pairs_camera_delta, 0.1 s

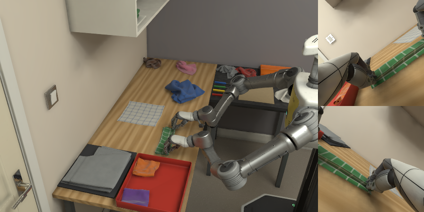R 97 132 1998, -48 67 56, -84 -53 -8, 0, tips 18 47 135, 25 55 136, 7 54 136, -11 51 131. L 51 245 1815, -48 67 56, 84 54 8, 0, tips 17 -43 135, 26 -51 135, 9 -54 137, -11 -51 132. Base. Camera 1195, 0 -85 -53

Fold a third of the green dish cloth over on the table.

R: position x=+0 y=+0 z=+0 rotation rx=+0.0 ry=+0.3 rz=-0.4 grip=+1 thumb thumb_x=+3 thumb_y=+26 thumb_z=-12 index index_x=-4 index_y=-17 index_z=-8 middle middle_x=-1 middle_y=-7 middle_z=-4 ring ring_x=+0 ring_y=+2 ring_z=+1 | L: position x=+0 y=+1 z=-1 rotation rx=+0.0 ry=+0.3 rz=-0.5 thumb thumb_x=+4 thumb_y=-28 thumb_z=-12 index index_x=-5 index_y=+13 index_z=-6 middle middle_x=-3 middle_y=+9 middle_z=-6 ring ring_x=+0 ring_y=-2 ring_z=+0 | base forward=+0 left=+0 turn_left=+0.0
